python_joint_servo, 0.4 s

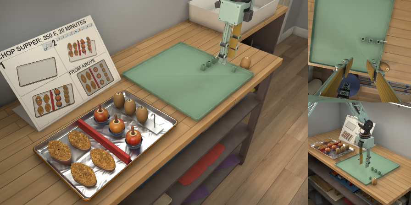R joints 10 34 114 2 32 -15, 709 -117 124, 0 2 -100, 6 -100 -2, 58. Torso joints 158. Camera 211 810 728, 54 -53 -65, -71 -71 -1
arm.servo_j([0.179, 0.596, 1.988, 0.034, 0.558, -0.264])
arm.gripper.move(0.058)
torso.move(0.158)

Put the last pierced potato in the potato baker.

arm.servo_j([0.314, 0.614, 1.964, -0.001, 0.564, -0.368])
